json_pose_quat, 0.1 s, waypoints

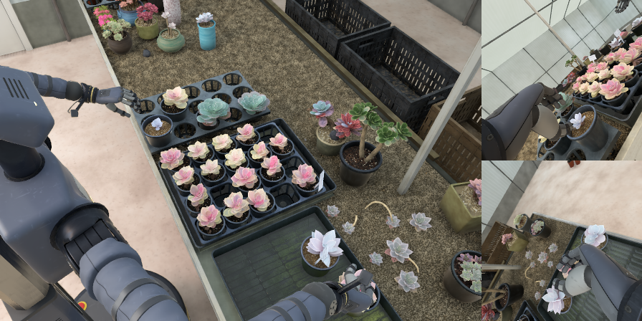R 517 -581 1003, 78 44 -45, 15 -83 -54, 19, tips 15 30 125, 21 64 125, 4 64 125, -12 64 121, -27 66 109. L 464 400 898, 48 -36 -80, -55 59 -59, 39, tips 15 -20 125, 21 -74 125, 4 -74 125, -12 -75 122, -28 -76 110. Camera 46 -668 1903, 43 47 -77, 74 -68 0
{"right": {"position": [0.517, -0.581, 1.003], "rotation": [0.287, -0.850, 0.059, -0.437], "gripper": 0.019, "thumb": [0.015, 0.030, 0.125], "index": [0.021, 0.064, 0.125], "middle": [0.004, 0.064, 0.125], "ring": [-0.012, 0.064, 0.121], "little": [-0.027, 0.066, 0.109]}, "left": {"position": [0.464, 0.400, 0.898], "rotation": [0.160, -0.364, 0.877, -0.271], "gripper": 0.039, "thumb": [0.015, -0.020, 0.125], "index": [0.021, -0.074, 0.125], "middle": [0.004, -0.074, 0.125], "ring": [-0.012, -0.075, 0.122], "little": [-0.028, -0.076, 0.110]}}

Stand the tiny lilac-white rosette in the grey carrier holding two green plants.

{"done": true}
